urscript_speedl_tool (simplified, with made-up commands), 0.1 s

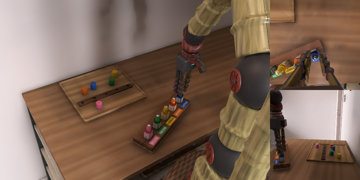R 231 765 922, -2 100 4, 82 -1 57, 25. Base. Camera 878, 3 65 76, 100 -4 0

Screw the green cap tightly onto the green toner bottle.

speedl(in_tool([0.044, -0.016, -0.128, 0.01, -0.01, -0.04]), a=5)
rq_move(206)
set_base([0.000, 0.000, 0.00])
